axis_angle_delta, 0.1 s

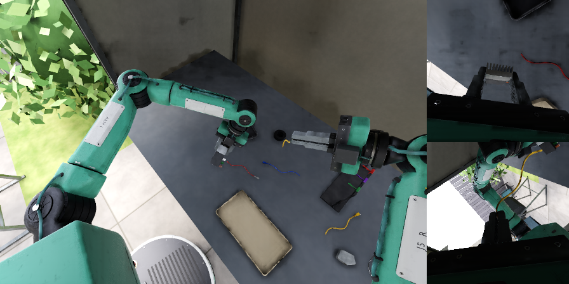R 633 56 1198, -47 81 -34, -14 -45 -88, 3. L 571 271 894, -38 9 -92, 53 -79 -30, 39. Base. Camera 348 -51 1573, 26 46 -85, 84 -54 -3

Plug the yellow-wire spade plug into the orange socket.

right position: 0.0 0.0 0.0; gripper: 0.0
left position: -0.7 0.3 0.8; rotation: 0.73 -0.62 0.29 8.9; gripper: 0.0
base: 0.0 0.0 0.0
